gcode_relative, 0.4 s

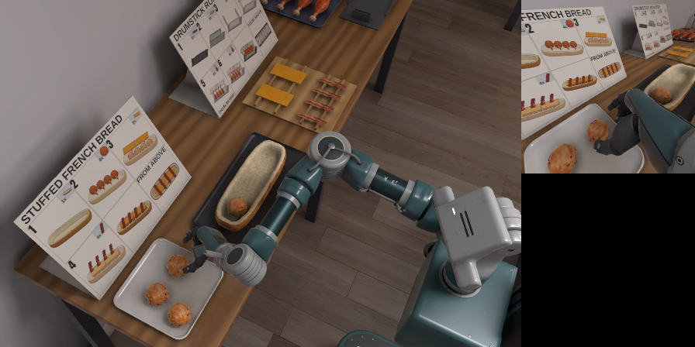R 621 124 78, 54 34 -77, 54 -84 1, 43, tips 15 7 124, 15 86 126, 6 43 74, -10 40 66, -21 40 59. Base. Camera 227 545 1212, 25 -52 -82, -88 -47 3

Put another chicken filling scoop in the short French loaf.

G91 G1 X18.8 Y12.3 Z-40.0
